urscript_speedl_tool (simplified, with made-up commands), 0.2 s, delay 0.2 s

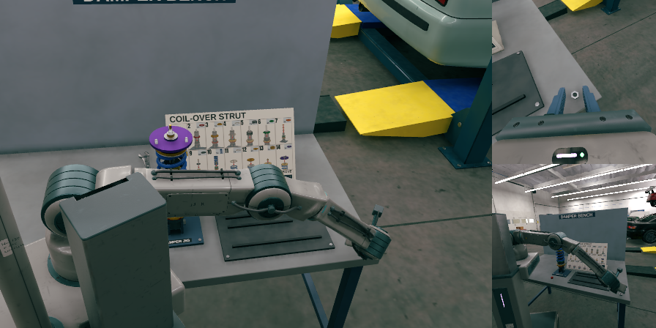R 409 1004 942, 18 71 68, 97 0 -25, 33. Base. Camera 1053, 4 62 79, 100 -6 0

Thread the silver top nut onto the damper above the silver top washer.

speedl(in_tool([-0.037, 0.001, 0.079, 0.00, 0.00, 0.00]), a=5)
rq_move(179)
set_base([0.000, 0.000, 0.00])
